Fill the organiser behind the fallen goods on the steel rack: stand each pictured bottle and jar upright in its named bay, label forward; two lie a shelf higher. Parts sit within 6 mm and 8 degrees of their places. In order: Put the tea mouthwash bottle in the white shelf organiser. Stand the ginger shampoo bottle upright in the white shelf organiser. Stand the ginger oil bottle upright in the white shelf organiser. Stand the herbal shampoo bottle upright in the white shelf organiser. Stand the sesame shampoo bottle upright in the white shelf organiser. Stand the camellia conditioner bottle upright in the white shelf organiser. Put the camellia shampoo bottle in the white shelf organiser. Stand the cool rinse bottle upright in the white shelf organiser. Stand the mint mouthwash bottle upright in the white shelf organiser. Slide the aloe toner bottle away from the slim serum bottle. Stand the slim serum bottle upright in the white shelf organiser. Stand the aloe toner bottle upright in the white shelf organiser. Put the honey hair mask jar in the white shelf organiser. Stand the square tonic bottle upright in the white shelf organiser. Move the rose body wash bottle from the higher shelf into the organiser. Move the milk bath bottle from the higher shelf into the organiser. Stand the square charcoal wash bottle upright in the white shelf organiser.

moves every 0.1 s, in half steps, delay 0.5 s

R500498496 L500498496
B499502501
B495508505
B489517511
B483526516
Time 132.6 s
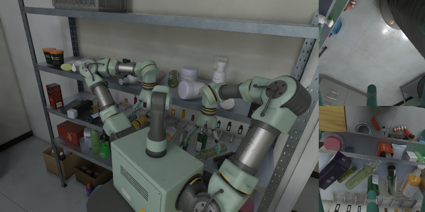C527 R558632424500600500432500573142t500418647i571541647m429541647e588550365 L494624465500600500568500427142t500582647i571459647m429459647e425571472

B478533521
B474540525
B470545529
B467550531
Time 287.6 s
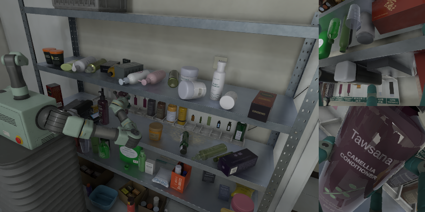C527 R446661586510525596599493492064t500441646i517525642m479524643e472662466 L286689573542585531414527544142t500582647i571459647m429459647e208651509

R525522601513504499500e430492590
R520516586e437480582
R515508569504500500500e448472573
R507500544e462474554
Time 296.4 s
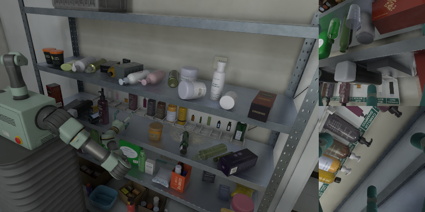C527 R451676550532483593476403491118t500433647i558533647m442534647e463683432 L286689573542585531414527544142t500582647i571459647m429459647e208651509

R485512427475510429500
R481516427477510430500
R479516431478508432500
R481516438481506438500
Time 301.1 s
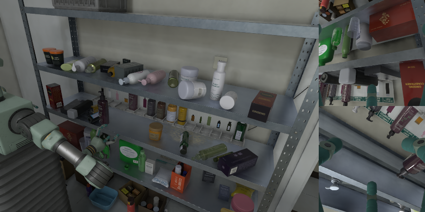C527 R439678500555485582417505556092t500445647i547527647m453527647e447663399 L264689563542585531415527545142t500582647i571459647m429459647e187651500

R510430498476568468500
R477426499473564467500
R446426499472560464500
R423430498472554464500e450562615
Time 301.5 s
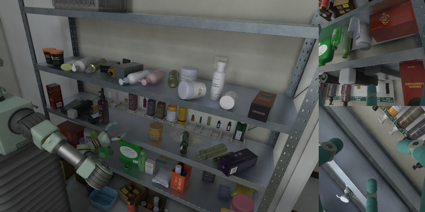C527 R456668497582480554450522584082t500448647i541524647m459524647e445672406 L264689563542585531415527545142t500582647i571459647m429459647e187651500

R412434498473548467500e445554605
R424448496478536474500e454538578
R443464496484524480500e469522552
R470480494492514488500
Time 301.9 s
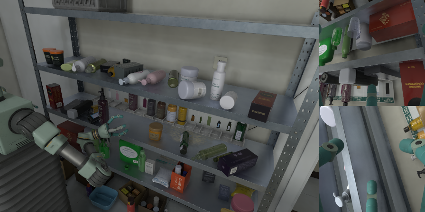C527 R456657496592471526487540591087t500448647i545526646m455526646e439684420 L264689563542585531415527545142t500582647i571459647m429459647e187651500

R489492495
hold
hold
R501498498
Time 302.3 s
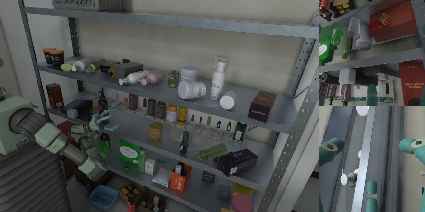C527 R441646496590456506520554582088t500448647i545526646m455526646e430694439 L264689563543585531415527545142t500582647i571459647m429459647e187651500

hold
B504500500
B515500500
B525500500
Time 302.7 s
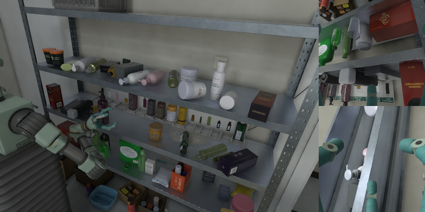C527 R438645495588453504526555580088t500448647i545526646m455526646e428695442 L264689563543585531415527545142t500582647i571459647m429459647e187651500

B528500500
B520500500
hold
hold
hold
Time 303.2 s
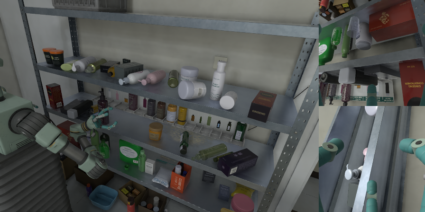C527 R439644496588453504526554580088t500448647i545526646m455526646e430695444 L265688564543585531415527545142t500582647i571459647m429459647e188651502

hold
hold
hold
hold
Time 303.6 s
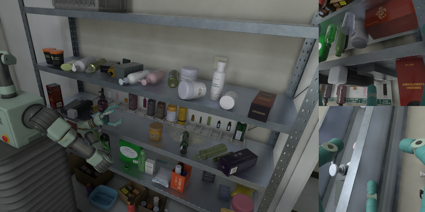C527 R445646509588453504526555579088t500448647i545526646m455526646e433695452 L270690576542586530414527544142t500582647i571459647m429459647e192651510

hold
R498496490500500500500
hold
hold
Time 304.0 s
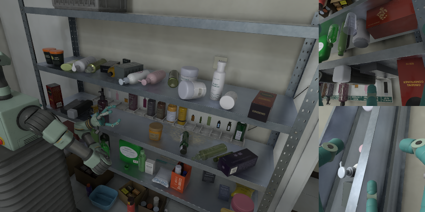C527 R442644503588453504526554580088t500448647i545526646m455526646e433695451 L268689571543585531415527545142t500582647i571459647m429459647e191651509

hold
R498500510499498502500
R489502521500494504500e483512519
R473506545499488508500e466520540
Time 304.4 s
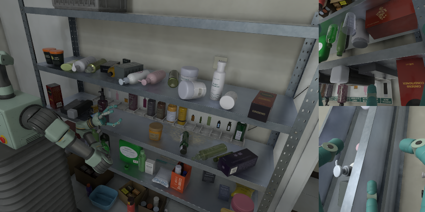C527 R443645506588453504526555580088t500448647i545526646m455526646e433695452 L269689573542585531415527545142t500582647i571459647m429459647e191651509

R458512569498484510500
R444512587495478513500
R436512597491476511500
R427510597489472511500
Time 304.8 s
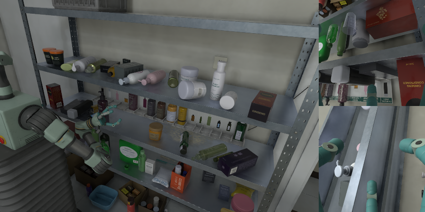C527 R443645506588454505525555580088t500448647i545526646m455526646e432696453 L269689572543585531415527545142t500582647i571459647m429459647e191651509

R422508593486472507500e459498572
R416504586481470503500e465492568
R411498582477470499500e470486566
R412494580467468495500
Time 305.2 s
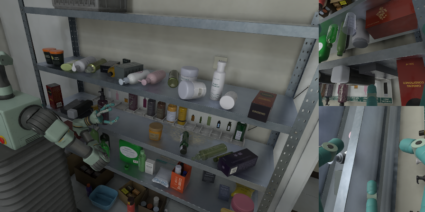C527 R435647519590460515512558580088t500448647i545526646m455526646e424699465 L269689572543585531415527545142t500582647i571459647m429459647e191651509

R416488576459468489500
R434482570452472486500
R452476562450478484500
R472478547458484487500
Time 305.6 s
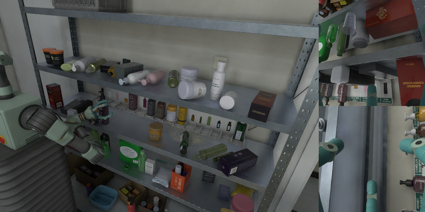C527 R420649537588466534497566575088t500448647i545526646m455526646e416698477 L269689572543585531415527545142t500582647i571459647m429459647e191651509

R486484529472490490500
R497492512484494496500
hold
hold
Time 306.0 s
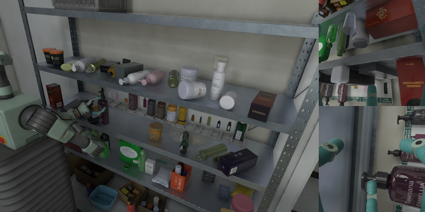C527 R407648551579471555490581558088t500448647i545526646m455526646e414695485 L269689572543585531415527545142t500582647i571459647m429459647e191651509

R502496496
hold
hold
hold
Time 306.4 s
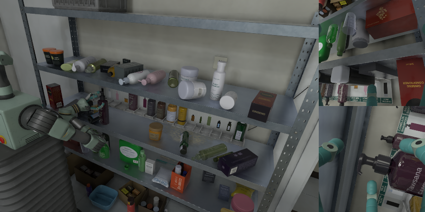C527 R403645558573479565492592539088t500448647i545526646m455526646e415691491 L269689572543585531415527545142t500582647i571459647m429459647e191651509

hold
R504498495
hold
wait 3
R503496497501496498500
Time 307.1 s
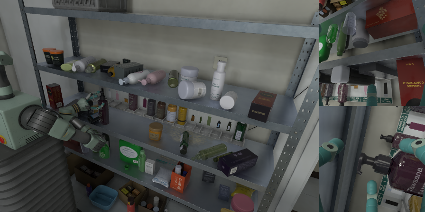C527 R403645558572479566491592538088t500448647i545526646m455526646e415691491 L269689572543585531415527545142t500582647i571459647m429459647e191651509

R505496498499488497500
R513490501491476496500e562468482
R519486506482468497500
R518484514467474501500
R511486520455486505500
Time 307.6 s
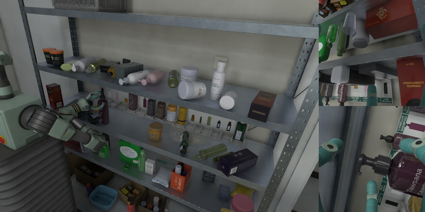C527 R403645558572479566491592538088t500448647i545526646m455526646e415691490 L269689572543585531415527545142t500582647i571459647m429459647e191651509

R501490524452506501500
R491496527457524493500
R488504528470536483500
R488510523485538479500
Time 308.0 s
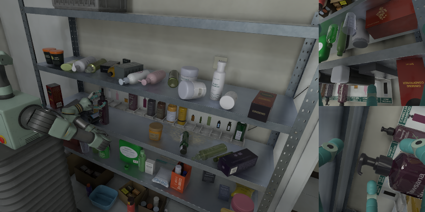C527 R405644560561483577489595530088t500448647i545526646m455526646e424686488 L269689572543585531415527545142t500582647i571459647m429459647e191651509

R496508516494528482500
R501506509500516489500
hold
R503500499
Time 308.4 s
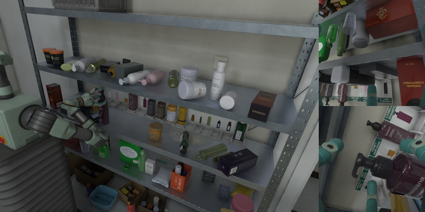C527 R405644564566504575490599503088t500448647i545526646m455526646e418685495 L269689572543585531415527545142t500582647i571459647m429459647e191651509

hold
hold
hold
Ri491495500m509495500
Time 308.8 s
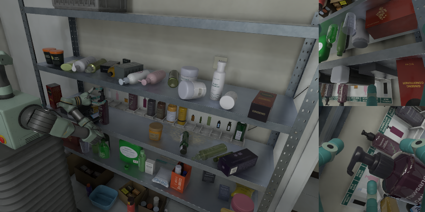C527 R405645568577500564500600500088t500448647i545526646m455526646e409685501 L269689572543585531415527545142t500582647i571459647m429459647e191651509

Ri489493502m511493502
Ri492496504m508495504
Ri492496503m508495503
Ri491495502m509495502
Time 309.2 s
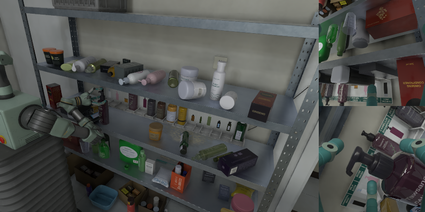C527 R405645568577500563500600500088t500448647i545526646m455526646e409685501 L269689572543585531415527545142t500582647i571459647m429459647e191651509

Ri488493500m512493500
Ri488493500m513493500
Ri487492499m513493499
Ri487492498m514492498
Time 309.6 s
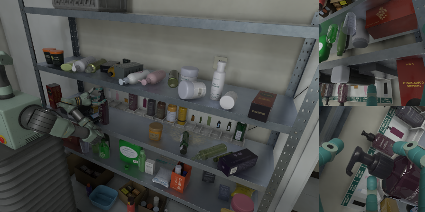C527 R405645568577500564500600500074t500448647i536521649m464521649e409685501 L269689572543585531415527545142t500582647i571459647m429459647e191651509

Ri485492496m515492496
Ri485493495
hold
hold
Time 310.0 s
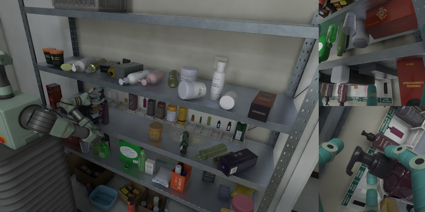C527 R405645568577500564500600500057t500448647i524514650m475515651e409685501 L269689572543585531415527545142t500582647i571459647m429459647e191651509

hold
hold
hold
R500492496
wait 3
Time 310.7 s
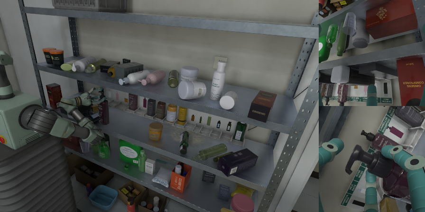C527 R405646568577500564500600500054t500448647i523511651m475512652e409685501 L269689572543585531415527545142t500582647i571459647m429459647e191651509

R502492496
R502488496
R502482496
R500478494
R500478494
R500480496
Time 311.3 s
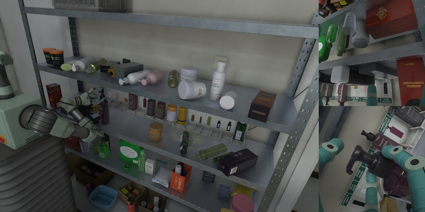C527 R405645568577500564500600500054t500448647i522512651m475513652e409685501 L269689572543585531415527545142t500582647i571459647m429459647e191651509

R502484496
hold
hold
hold
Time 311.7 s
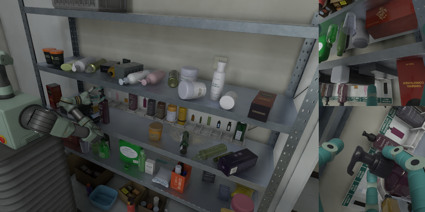C527 R405644568577500564500600500055t500448647i522513651m475515652e408685502 L269689573543585531415527545142t500582647i571459647m429459647e191651509

hold
R500494496
R500496496
hold
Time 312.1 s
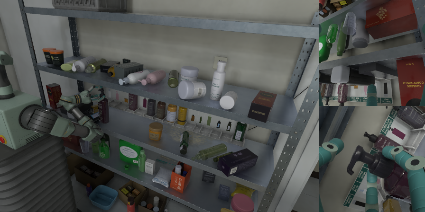C527 R405642568577500564500600500055t500448647i522513651m475514652e408684502 L269689572543585531415527545142t500582647i571459647m429459647e191651509

hold
hold
R500494496
hold
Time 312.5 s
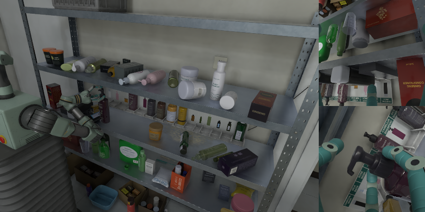C527 R405642568577500564500600500055t500448647i522513651m475515652e408684502 L269689572543585531415527545142t500582647i571459647m429459647e191651509

hold
R505494498
R513492499
R529488503503498499500
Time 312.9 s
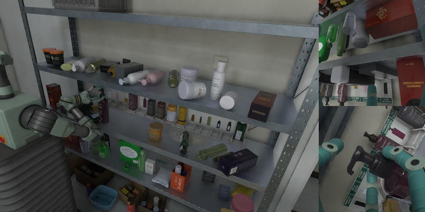C527 R405642568577500564500600500055t500448647i522513651m475515652e408684502 L269689572543585531415527545142t500582647i571459647m429459647e191651509

R540486508503496499500
R550484510502494501500e561470489
R550484510502494501500e562468487
R540484508502494501500e550472490
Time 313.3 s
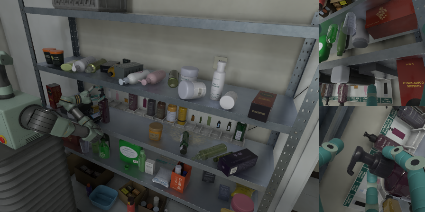C527 R405642568577500564500600500055t500448647i522513651m475515652e408684502 L269689572543585531415527545142t500582647i571459647m429459647e191651509

R526488504e531480493
Re516488498
hold
hold
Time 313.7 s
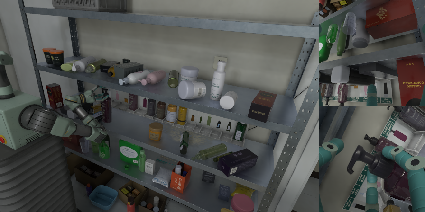C527 R412641570576500565500600500055t500448647i522513651m475515652e415681501 L269689572543585531415527545142t500582647i571459647m429459647e191651509

R500494496
hold
hold
hold
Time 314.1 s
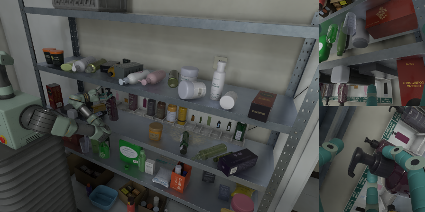C527 R417640572574500567500600501055t500448647i523513651m475515652e422678499 L269689573542585531415527545142t500582647i571459647m429459647e191651509

hold
R502494496
R502494496
hold
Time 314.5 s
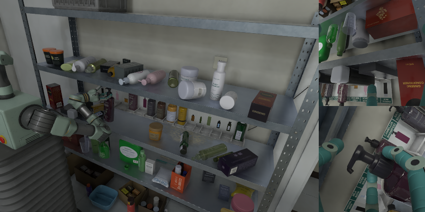C527 R416640572574500567499600501055t500448647i522513651m475515652e422677499 L269689572543585531415527545142t500582647i571459647m429459647e191651509

hold
hold
hold
hold
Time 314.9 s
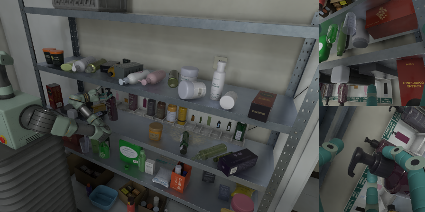C527 R417640572574500567500600501055t500448647i522513651m475515652e422677499 L269689573543585531415527545142t500582647i571459647m429459647e191651509

hold
R506494500503500499500
R513492505503498497500
R530492517506498496500
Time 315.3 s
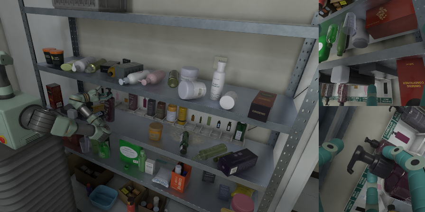C527 R417640572574500567500600501055t500448647i522513651m475515652e422677499 L269689572543585531415527545142t500582647i571459647m429459647e191651509

R545490527507496494500
R559492535507496494500
R566492540506494496500
R567494543503494497500
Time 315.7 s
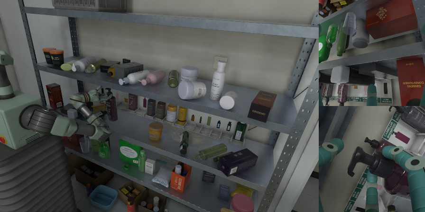C527 R417640572574499567500600501055t500448647i522513651m475515652e422677499 L269689573543585531415527545142t500582647i571459647m429459647e191651509

R567492543503494497500
R565492542503494499500
R566490540503494499500
R565490542500494500500e534448492
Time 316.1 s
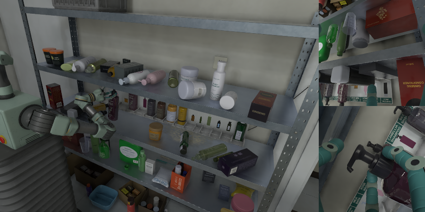C527 R425639578573495569503600505055t500448647i522513651m475515652e430672496 L269689572543585531415527545142t500582647i571459647m429459647e191651509

R565490542500494500500
R567488543500494500500
R566488545500494500500
R566484545500494500500
